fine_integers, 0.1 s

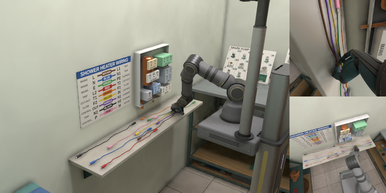R 507 -150 1, 5 -58 -81, 100 7 1, 0, tips 15 34 89, 15 54 91, 5 37 54. Base. Camera -471 1410 835, 59 -72 -37, -77 -63 1
50650,-14973,112,17915,19112,-5667,0,1491,3363,8941,1466,5441,9051,539,3705,5394,0,0,0

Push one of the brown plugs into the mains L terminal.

50359,-15026,295,17904,19182,-5797,17,1626,4239,8418,1650,4371,8601,538,3704,5308,-5,2,0
